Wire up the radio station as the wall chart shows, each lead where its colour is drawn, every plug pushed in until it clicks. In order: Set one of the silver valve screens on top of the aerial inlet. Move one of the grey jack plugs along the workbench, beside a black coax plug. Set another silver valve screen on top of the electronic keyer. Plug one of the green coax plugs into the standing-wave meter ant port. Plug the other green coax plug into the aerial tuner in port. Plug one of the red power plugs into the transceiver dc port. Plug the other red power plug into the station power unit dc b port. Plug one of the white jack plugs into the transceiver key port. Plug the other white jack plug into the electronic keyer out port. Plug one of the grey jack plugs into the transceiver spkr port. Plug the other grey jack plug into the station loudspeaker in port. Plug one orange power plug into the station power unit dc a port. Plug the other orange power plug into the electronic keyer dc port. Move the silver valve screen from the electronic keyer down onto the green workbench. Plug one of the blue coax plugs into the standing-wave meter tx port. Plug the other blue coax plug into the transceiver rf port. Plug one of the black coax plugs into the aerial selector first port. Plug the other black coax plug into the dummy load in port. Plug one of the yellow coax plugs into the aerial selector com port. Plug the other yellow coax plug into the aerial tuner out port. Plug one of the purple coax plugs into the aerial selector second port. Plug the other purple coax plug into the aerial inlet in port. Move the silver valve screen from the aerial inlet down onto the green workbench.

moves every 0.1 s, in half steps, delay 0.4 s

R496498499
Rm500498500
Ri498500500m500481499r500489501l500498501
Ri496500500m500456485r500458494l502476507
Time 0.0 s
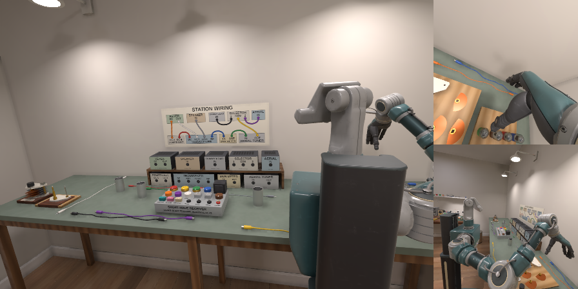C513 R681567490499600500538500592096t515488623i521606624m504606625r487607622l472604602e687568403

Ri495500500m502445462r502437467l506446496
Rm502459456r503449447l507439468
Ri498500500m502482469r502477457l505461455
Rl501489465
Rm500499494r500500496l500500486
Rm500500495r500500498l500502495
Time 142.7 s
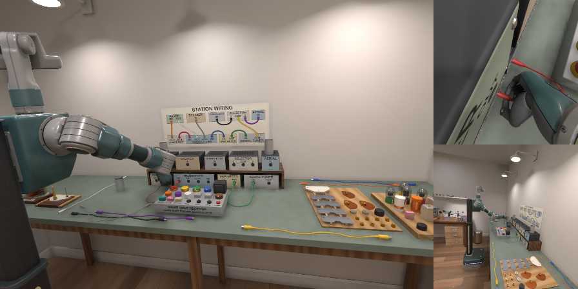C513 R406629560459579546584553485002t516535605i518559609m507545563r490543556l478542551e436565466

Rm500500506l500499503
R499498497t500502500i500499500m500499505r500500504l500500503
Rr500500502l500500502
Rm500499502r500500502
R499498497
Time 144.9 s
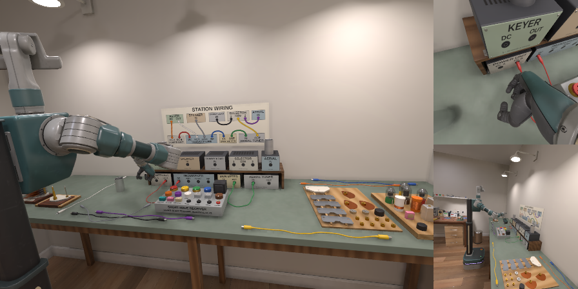C513 R378615544447585509572538558012t517527606i517566608m507543574r490540566l478539560e444560465

R425494471511440498500
R423496471511440500500e481492517
R423496471510440501500e478490520
R423494473512440502500e476492519
R425494471512442502500e472494520
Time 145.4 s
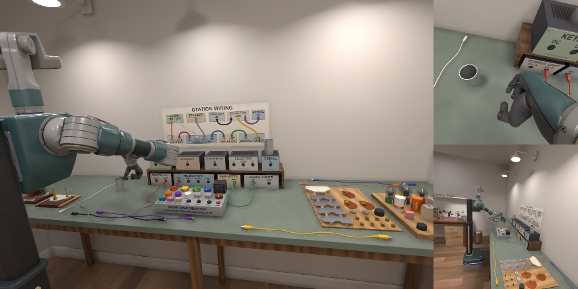C513 R360612536452587489533529590012t517527606i517566608m507543574r490540566l478539560e441557468

R423494471509442503500
R423492471509440505500
R423492471508440507500
R425492471510440508500
R424492469508440507500
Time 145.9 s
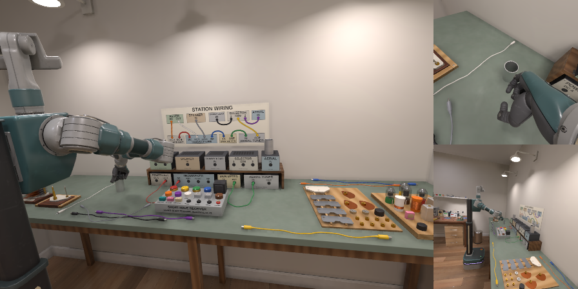C513 R342611528461589475482519597012t517527606i517566608m507543574r490540566l478539560e436556472

R424492469507440509500
R424490469506440508500
R428492470506444508500
R437492475506450508500
R452494479504462508500e442500509
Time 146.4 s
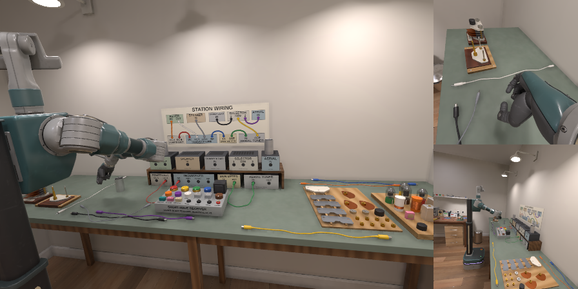C513 R323609521472589464435510575012t517527606i517566608m507543574r490540566l478539560e424556478

R469496485501476504500e461492508
R487498493501488503500e481492506
hold
hold
hold
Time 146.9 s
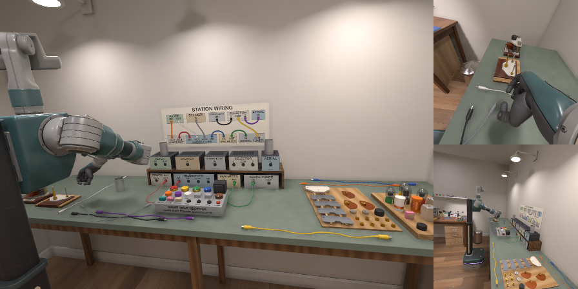C513 R307607514483589458408501539012t517527606i517566608m507543574r490540566l478539560e406558481

hold
hold
R500500500
hold
hold
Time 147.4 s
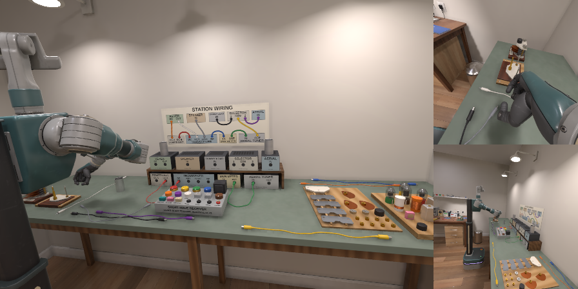C513 R305606513484589457406500534012t517527606i517566608m507543574r490540566l478539560e404557481

hold
B497503501
B488511502
B476522504
B467530506
R490498492501500498500 B466530507
B474523505
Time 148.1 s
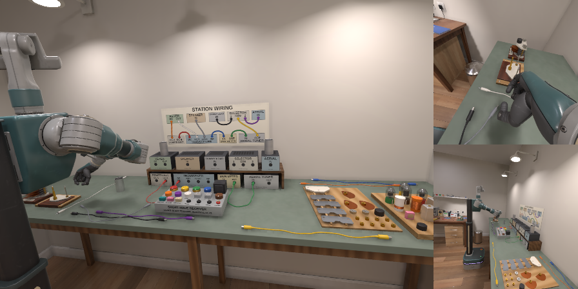C513 R305607513484589457406499534012t517527606i517566608m507543574r490540566l478539560e403557481

B487511502
hold
hold
hold
hold
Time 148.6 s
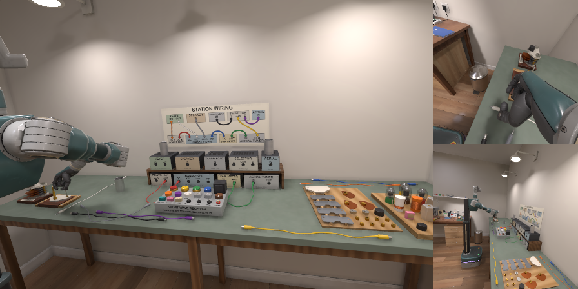C513 R285606500486589457405500532012t517527606i517566608m507543574r490540566l478539560e386557471

hold
hold
hold
hold
R500526500
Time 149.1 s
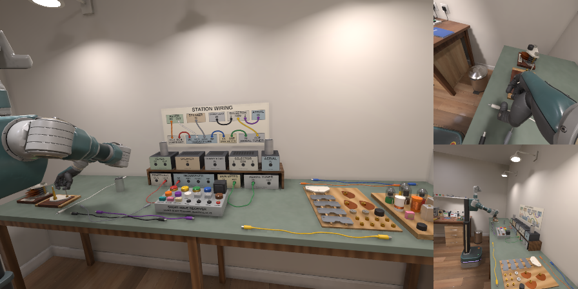C513 R288607501485589457406500533012t517527606i517566608m507543574r490540566l478539560e386557471

R500552500
R502560501
R500546500
R500528500
hold
